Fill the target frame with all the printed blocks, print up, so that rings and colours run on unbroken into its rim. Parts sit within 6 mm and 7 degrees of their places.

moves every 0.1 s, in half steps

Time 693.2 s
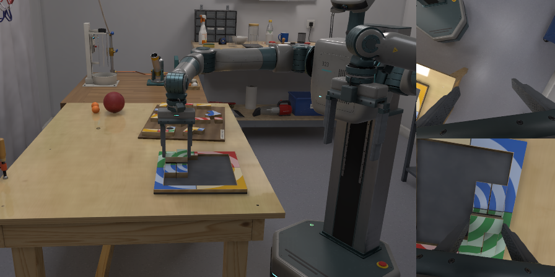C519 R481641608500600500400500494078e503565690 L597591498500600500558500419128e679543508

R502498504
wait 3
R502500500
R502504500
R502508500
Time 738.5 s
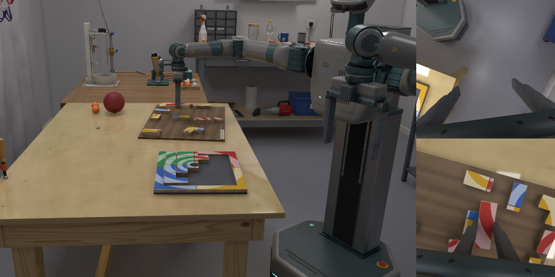C519 R472635765500600500493500600038e549566801 L596591499500600500558500419128e679543508

R553496359500458500500
R559496344500454500500
R564496334498452500500
R564496332498452498500e436492448
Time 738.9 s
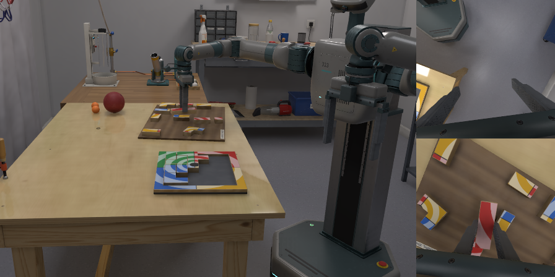C519 R480634742500600501469499595038e543565796 L596591498500600500558500419128e679543508

R564498332498452498500e427486437 Le498498500
R562498332498452498500
R562498332498452500500
R564496332498452500500
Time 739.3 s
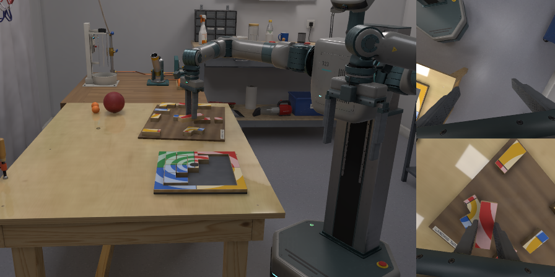C519 R492634710500600501441500581038e530563785 L596591498500600500558500419128e679542508

R564498332498452500500e411484387
R564498332498452500500
R562498332498452500500
R564496332498452498500
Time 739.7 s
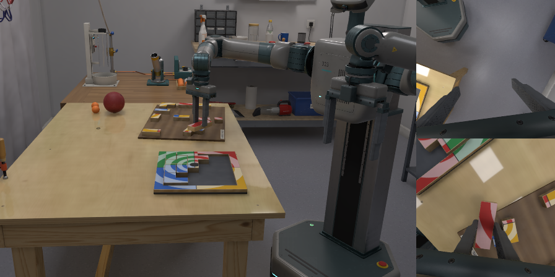C519 R501634685500600501423499563038e515561765 L596591498500600500558500419128e679543508

R564496334498452498500e429490338
R564498334498452500500e439488334
R562498336498452500500
R561498340498452500500
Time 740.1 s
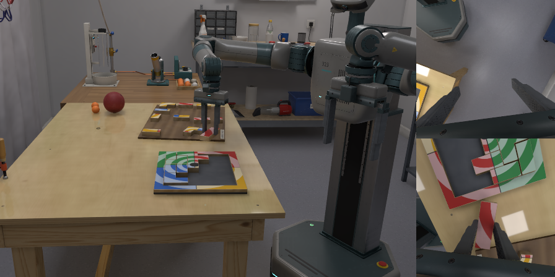C519 R513634653500600501407500536038e504559737 L596591498500600500558500419128e679543508

R556496352498454500500
R552500365498454500500
R543510388498458500500
R535522409498462500500e500512399
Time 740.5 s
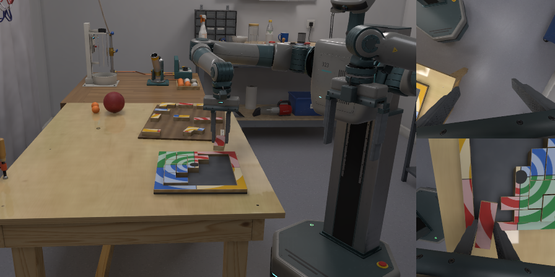C519 R522635629501600501400501509038e501559711 L596591498500600500558500419128e679543508

R524534436498472500500e503516426
R517540458498480502500
R511536479498488502500
R505522491
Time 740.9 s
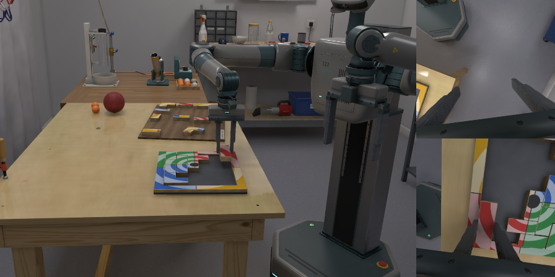C519 R525640620500600501400500496038e502562700 L597591498500600500558500419128e679543508

R502510498
hold
hold
R500498502
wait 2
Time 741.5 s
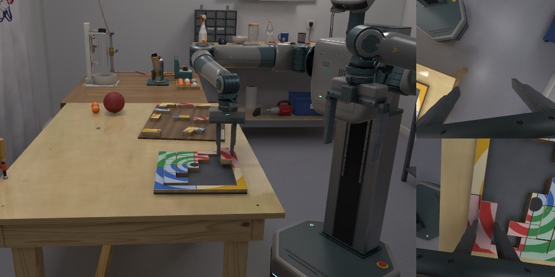C519 R525643619500600500400500494038e502563700 L597591498500600500558500419128e679543508

hold
hold
R499498506
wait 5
R500500502
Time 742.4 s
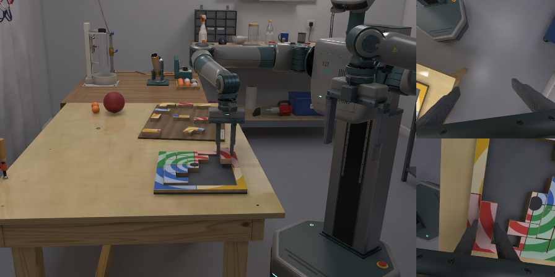C519 R525643619500600500400500494038e501563700 L597591498500600500558500419128e679543508

R500504500
R500508500
R502508502
R502510502
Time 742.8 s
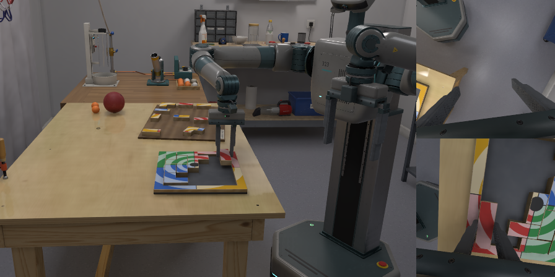C519 R525644619500600500400500494038e502564700 L597591498500600500558500419128e679543508

R502510502
R500510502
R500510502
R500510502
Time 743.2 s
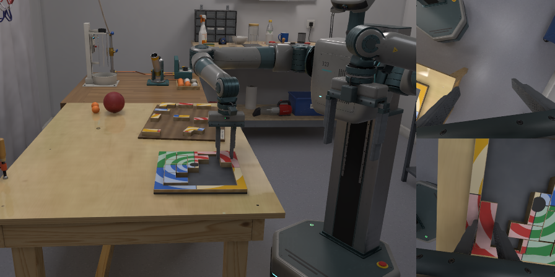C519 R525646619500600500400500494038e502565700 L597591498500600500558500419128e679543508

R502508502
hold
hold
hold
R500500502500500500510
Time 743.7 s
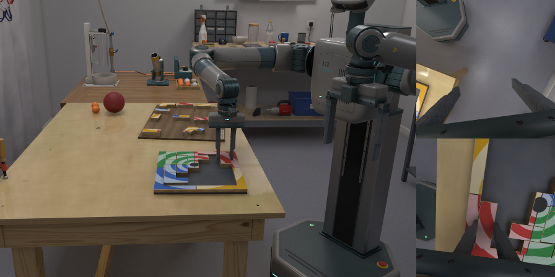C519 R525647619500600500400500494038e502565700 L597591498500600500558500419128e679543508

R500500502500500500506
hold
hold
R502496504
R502484504
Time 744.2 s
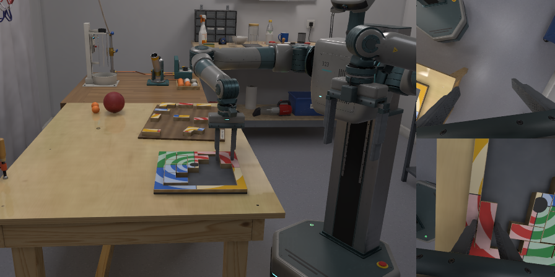C519 R525647619500600500400500494044e502566700 L597591498500600500558500419128e679543508

R502468504
R499440506
R494420513500504500509
R486424535500512500500
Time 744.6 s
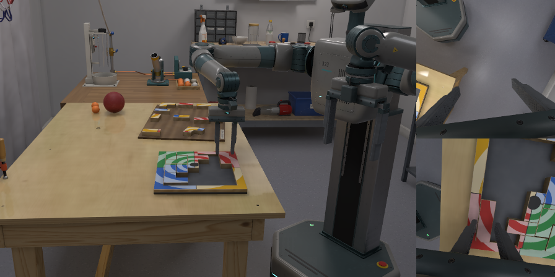C519 R525639620500600500400500495053e501561701 L597591498500600500558500419128e679543508

R475448561500520500500
R460474600500528500500e500484603
R447490627500536500500e504494635
R438496648500540498500e513498659
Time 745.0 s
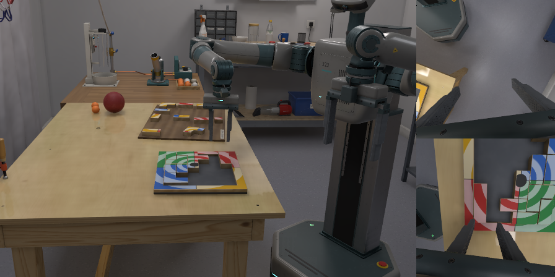C519 R519632633500600500400500509053e501557717 L597591498500600500558500419128e679543508

R435498657500542498500
R435500661500544498500
R435500661502544500500
R435500659502544500500
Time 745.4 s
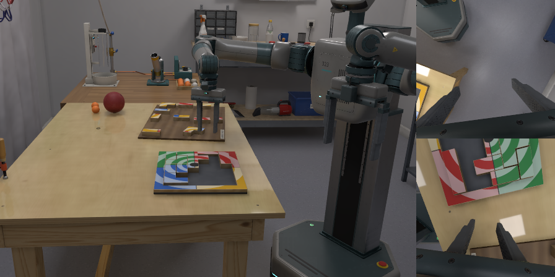C519 R507632660501600499406501534053e507559746 L596591498500600500558500419128e679543508

R435498659502544500500e560508636
R433498659502544500500e567506631
R433498659502544500500
R433500659502542500500
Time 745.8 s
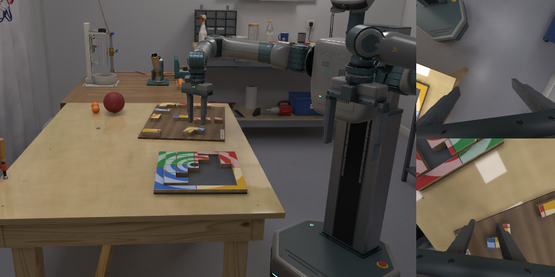C519 R496632687501600499418501557053e518560769 L596591498500600500558500419128e679543508

R435500659502542500500
R435498659502544502500
R435498659502544502500
R435498659502544502500
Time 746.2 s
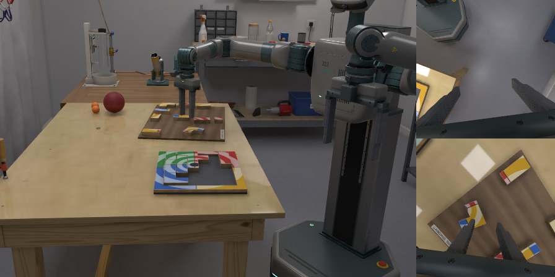C519 R484632714501600499435501576053e531563785 L596591498500600500558500419128e679543508

R435498659502544500500
R435498659502544500500
R435498659502544500500
R433498657502544502500
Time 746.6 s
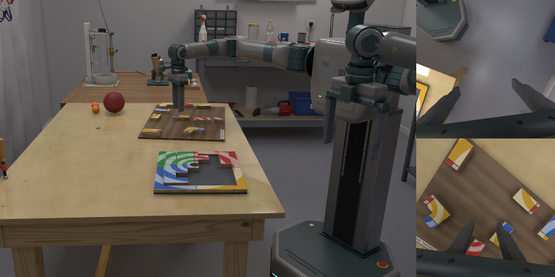C519 R473633741501600499457501590053e539564793 L596591498500600500558500419128e679543508

R435498655502542502500
R438498648502542502500
R443498638502542502500
R450502619504540502500
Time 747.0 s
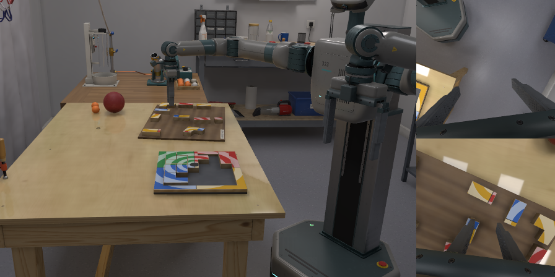C519 R463633764501600499478501598053e542564795 L596591499500600500558500419128e679543508

R458506598504538502500
R467514571504530502500
R478522550502522500500
R487522529502514500500
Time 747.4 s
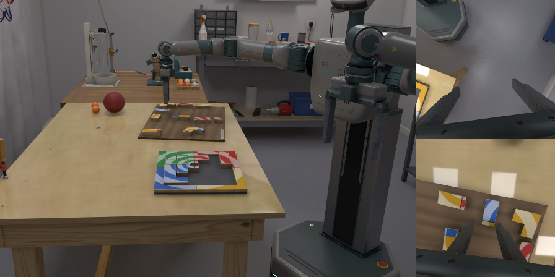C519 R456635781501600499501501600053e540564794 L596591499500600500558500419128e679543508

R494516515
R499508506
hold
hold
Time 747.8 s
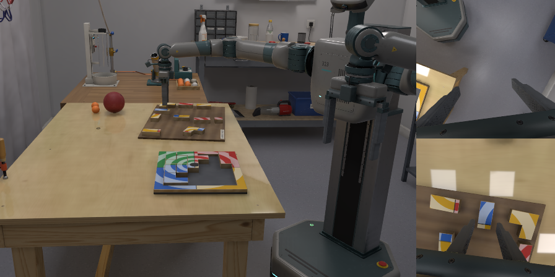C519 R455638783501600500504500600053e539565793 L596591499500600500558500419128e679543508

hold
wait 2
R502496496
hold
R502496496
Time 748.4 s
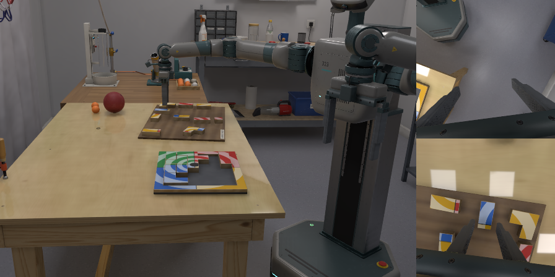C519 R455638783501600500504500600053e539565793 L596591499500600500558500419128e679543508

hold
hold
R502508498
R502520496
R502536496
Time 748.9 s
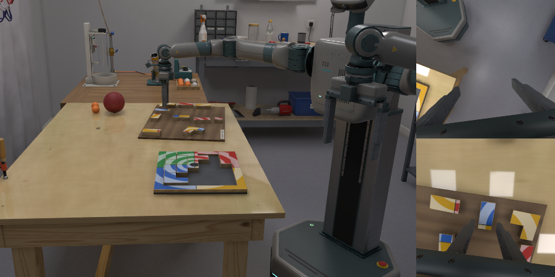C519 R455639783501600500504500600053e539565793 L596591499500600500558500419128e679543508

R502542498500502500500
R502538500
R504528500
R504514498500500502500
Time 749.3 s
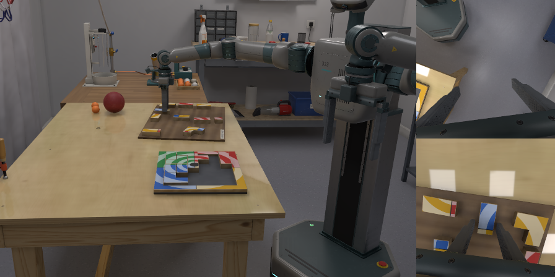C519 R455646782501600500505500600053e538566792 L596591499500600500558500419128e679543508

hold
R502498500
hold
R502498500500500500473
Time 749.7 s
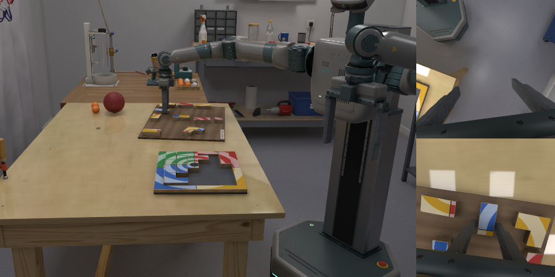C519 R455647782500600500504500600053e538566792 L596591499500600500558500419128e679543508

hold
hold
hold
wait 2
R502484500
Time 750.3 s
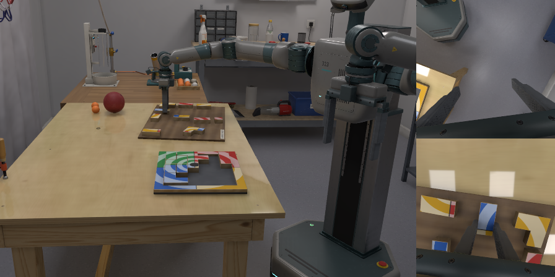C519 R455647782500600500504500600038e538566792 L596591499500600500558500419128e679543508

R502468500
R502440498
R503424494
R507434479
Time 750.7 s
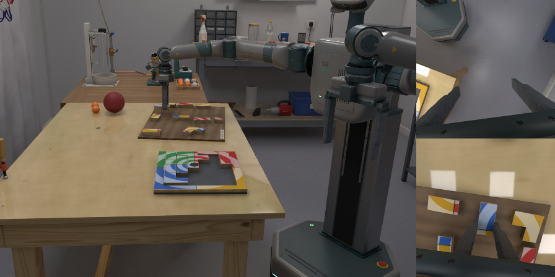C519 R455640782500600500504500600038e539565793 L596591499500600500558500419128e679543508

R511456455
R518480420500498500500
R523490388
R531496361
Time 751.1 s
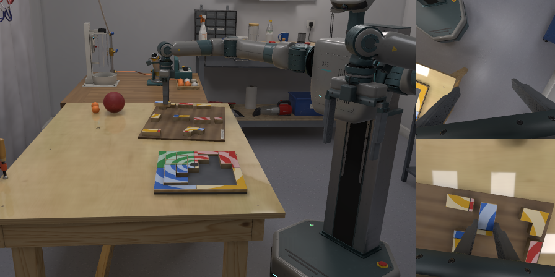C519 R457634771500600500504500600038e539564793 L596591499500600500558500419128e679543508

R534498345498498500500
R536498335
R536498333498498498500
R536496333e447500451
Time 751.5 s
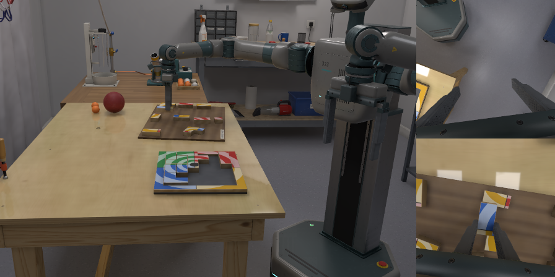C519 R462634744500600500503500600038e535565789 L596591498500600500558500419128e679543508

R536496335500498500500e442498443
R536496335500496500500e439496436
R536498335e436500426
R536498335e433500416
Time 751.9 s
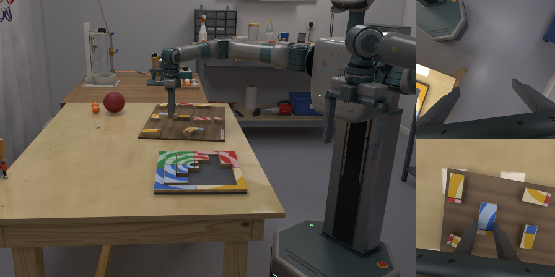C519 R468634716500600501501499600038e525565779 L596591498500600500558500419128e679542508

R536496335498498500500
R536496335
R536496335498498500500
R536498335498498500500
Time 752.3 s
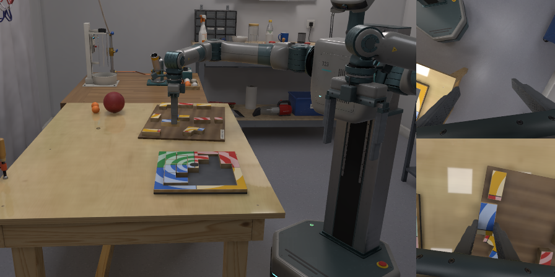C519 R473634691500600501500499600038e514565763 L596591498500600500558500419128e679542508

R536498335e442498374
R536498335498498500500
R535496337
R535496337500496500500
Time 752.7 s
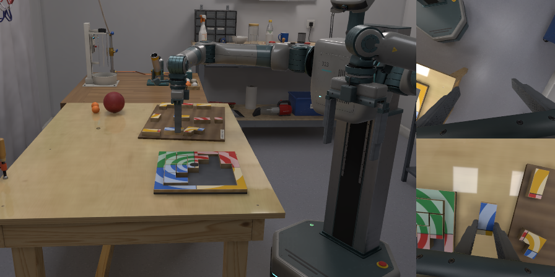C519 R479634660501600500499500600038e505565741 L596591498500600500558500419128e679543508

R535498337
R536498335
R536498335498498502500
R536498335e499500341
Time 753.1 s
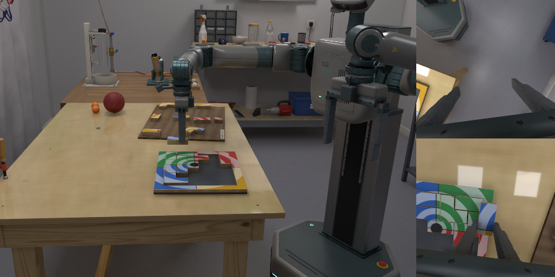C519 R485634632501600501498499600038e501565715 L596591498500600500558500419128e679543508

R535498337498498502500e509500338
R535496339498498502500e519496339
R535496343
R532498353498496502500
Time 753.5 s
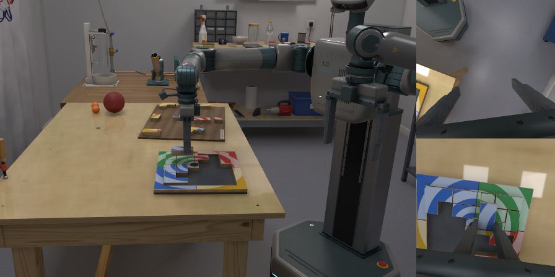C519 R491634604501600501496499600038e504565688 L597591498500600500558500419128e679542508

R528498368
R523504390
R518512414
R513524439
